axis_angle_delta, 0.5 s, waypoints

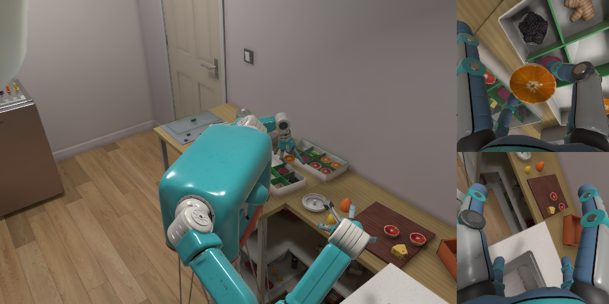R 425 -96 411, -5 77 -64, 100 3 -4, 126, tips 0 -73 123, 72 0 123, 0 72 123, -72 0 123. L 83 615 130, 18 11 -98, -36 -92 -17, 50, tips 0 31 123, 86 0 117, 0 -33 123, -88 0 115. Base. Camera 442 -915 1172, -34 77 -54, 92 39 -3

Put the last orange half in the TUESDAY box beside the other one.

right position: 0.0 0.0 0.0
left position: -14.2 0.9 -1.9; rotation: -0.38 0.12 0.92 30.3; gripper: 3.5; thumb: 0.0 -0.5 -0.1; index: 0.4 0.0 -0.3; middle: 0.0 0.7 -0.1; ring: 0.0 0.0 0.0
base: 0.0 0.0 0.0
